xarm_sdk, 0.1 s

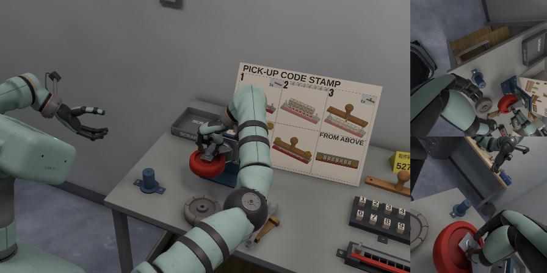R 641 -169 986, 1 0 -100, -10 100 0, 10, tips 12 24 104, 13 55 105, 5 37 62. L 538 94 1065, 41 -91 0, 0 0 100, 45, tips 13 -11 104, 18 -68 105, 4 -68 105. Base. Camera -156 -493 1682, 74 31 -60, 41 -91 3
right.set_servo_cartesian([641.2, -168.7, 985.6, 180.0, 0.5, -174.4])
right.set_gripper_position(105)
right.move_thumb(12.1, 23.7, 104.3)
right.move_index(13.0, 55.4, 105.4)
right.move_middle(4.9, 37.2, 61.6)
left.set_servo_cartesian([538.2, 94.3, 1065.2, 89.9, 0.0, 24.0])
left.set_gripper_position(470)
left.move_thumb(13.1, -10.6, 104.2)
left.move_index(17.9, -68.0, 105.4)
left.move_middle(3.8, -67.7, 105.3)
base.move(0.0, 0.0, 0.0)

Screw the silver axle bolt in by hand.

right.set_servo_cartesian([641.4, -167.3, 983.3, 180.1, 0.1, -169.1])
right.set_gripper_position(102)
right.move_thumb(12.2, 23.5, 104.3)
right.move_index(12.9, 55.2, 105.4)
right.move_middle(5.0, 36.4, 62.1)
left.set_servo_cartesian([538.2, 95.2, 1065.0, 89.8, 0.0, 24.0])
left.set_gripper_position(474)
left.move_thumb(13.5, -10.8, 104.2)
left.move_index(17.7, -68.2, 105.4)
base.move(0.1, 0.0, 0.0)
